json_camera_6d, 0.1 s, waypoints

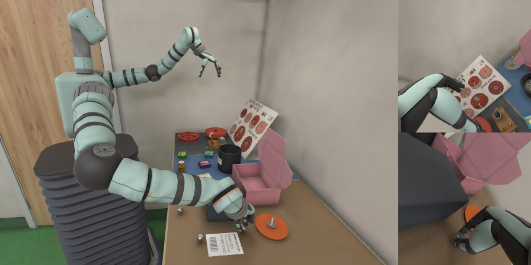R 137 297 581, -1 93 36, 86 -18 48, 0, tips 12 29 105, 14 47 106, 5 37 54. L 55 -294 949, -1 93 36, -99 5 -16, 81, tips 13 10 103, 18 -89 104, 3 -90 105. Base. Camera 509, 0 -93 -36
{"right": {"position": [0.137, 0.297, 0.581], "rotation": [-0.517, -0.311, 0.798, 0.856, -0.182, 0.484], "gripper": 0.000, "thumb": [0.012, 0.029, 0.105], "index": [0.014, 0.047, 0.106], "middle": [0.005, 0.037, 0.054]}, "left": {"position": [0.055, -0.294, 0.949], "rotation": [0.164, 0.358, -0.919, -0.986, 0.053, -0.156], "gripper": 0.081, "thumb": [0.013, 0.010, 0.103], "index": [0.018, -0.089, 0.104], "middle": [0.003, -0.090, 0.105]}, "base": [0.000, 0.000, 0.000]}

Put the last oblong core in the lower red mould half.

{"right": {"position": [0.137, 0.295, 0.580], "rotation": [-0.516, -0.308, 0.799, 0.857, -0.185, 0.482], "gripper": 0.001, "thumb": [0.013, 0.040, 0.101], "index": [0.015, 0.036, 0.102], "middle": [0.005, 0.038, 0.053]}, "left": {"position": [0.055, -0.294, 0.950], "rotation": [0.168, 0.358, -0.918, -0.986, 0.053, -0.160], "gripper": 0.081, "thumb": [0.013, 0.010, 0.103], "index": [0.018, -0.089, 0.104], "middle": [0.003, -0.089, 0.105]}, "base": [0.000, 0.000, 0.000]}
